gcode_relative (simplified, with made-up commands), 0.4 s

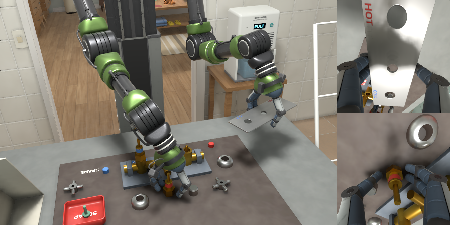R 690 -11 37, -3 -4 -100, -68 -73 5, 47, tips 0 -33 145, 12 32 146, -12 32 147. L 576 328 153, -1 0 -100, 92 40 -1, 56, tips 0 38 145, 12 -35 146, -12 -35 146. Base. Camera 1346 -131 693, -84 17 -51, 22 98 -4

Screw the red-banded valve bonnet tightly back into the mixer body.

T1 G91 G1 X-0.5 Y0.2 Z0.2 A0.0 B0.0 C0.0 S32.7
T1 M100 (thumb) 0.0 8.4 -0.9
T1 M100 (index) 0.0 -6.4 0.0
T1 M100 (middle) 0.0 -6.5 0.1
T2 G91 G1 X0.0 Y0.0 Z0.0 A0.0 B0.0 C0.0 S40.9
